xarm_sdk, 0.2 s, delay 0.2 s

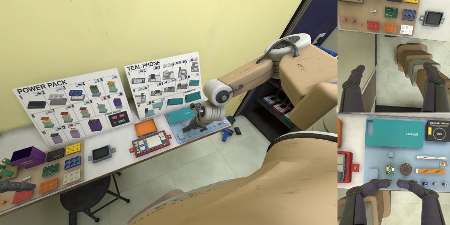R 344 -329 50, 34 -5 -94, -14 -99 0, 12, tips 0 -15 130, 0 13 131. L 329 308 236, 0 0 -100, 0 -100 0, 126, tips 0 75 146, 0 -74 147. Base. Head -30 50. Camera 85 -39 618, 55 -33 -77, -51 -86 0
right.set_servo_cartesian([343.8, -329.3, 49.5, 180.0, -19.9, -8.0])
right.set_gripper_position(79)
right.move_thumb(0.0, -14.8, 130.4)
right.move_index(0.0, 13.5, 131.2)
left.set_servo_cartesian([328.7, 307.7, 235.5, 179.9, 0.2, 0.0])
left.set_gripper_position(850)
left.move_thumb(0.0, 74.6, 146.0)
left.move_index(0.0, -74.0, 146.6)
base.move(0.0, 0.0, 0.0)
head.move(-30.4, 49.8)

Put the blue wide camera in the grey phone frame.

right.set_servo_cartesian([324.4, -413.0, 35.5, 180.0, -19.9, -8.0])
right.set_gripper_position(80)
right.move_thumb(0.0, -14.6, 130.4)
right.move_index(0.0, 12.8, 131.2)
left.set_servo_cartesian([328.1, 306.6, 235.9, 179.9, 0.2, 0.0])
base.move(0.0, -0.1, 0.0)
